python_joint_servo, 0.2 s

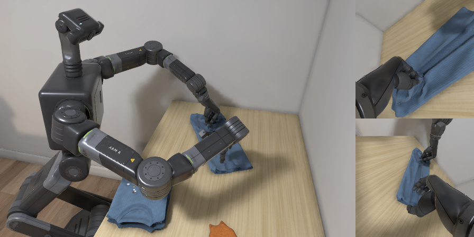R joints 79 39 -65 74 104 -77 -54, 558 -170 102, 0 1 -100, 10 100 1, 47, tips 15 16 124, 21 78 125, 4 78 125, -12 78 121, -28 80 109. L joints 101 31 -108 88 73 -60 61, 576 124 57, -19 1 -98, -98 6 19, 0, tips 14 -40 125, 21 -52 126, 4 -51 126, -13 -47 122, -28 -49 109. Torso joints 242. Base. Camera 300 -960 791, 9 84 -54, 99 -12 -1
right.servo_j([1.372, 0.678, -1.141, 1.291, 1.810, -1.342, -0.951])
right.gripper.move(0.047)
right.move_thumb(0.015, 0.016, 0.124)
right.move_index(0.021, 0.078, 0.125)
right.move_middle(0.004, 0.078, 0.125)
right.move_ring(-0.012, 0.078, 0.121)
right.move_little(-0.028, 0.080, 0.109)
left.servo_j([1.770, 0.534, -1.893, 1.531, 1.267, -1.051, 1.068])
left.gripper.move(0.000)
left.move_thumb(0.014, -0.040, 0.125)
left.move_index(0.021, -0.052, 0.126)
left.move_middle(0.004, -0.051, 0.126)
left.move_ring(-0.013, -0.047, 0.122)
left.move_little(-0.028, -0.049, 0.109)
torso.move(0.242)
base.move(0.000, 0.000, 0.000)

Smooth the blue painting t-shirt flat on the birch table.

right.servo_j([1.371, 0.679, -1.141, 1.291, 1.811, -1.342, -0.952])
right.move_little(-0.028, 0.081, 0.109)
left.servo_j([1.766, 0.503, -1.882, 1.451, 1.348, -1.060, 0.960])
left.move_thumb(0.020, -0.080, 0.103)
left.move_index(0.019, -0.028, 0.115)
left.move_middle(0.005, -0.040, 0.120)
left.move_little(-0.027, -0.049, 0.109)
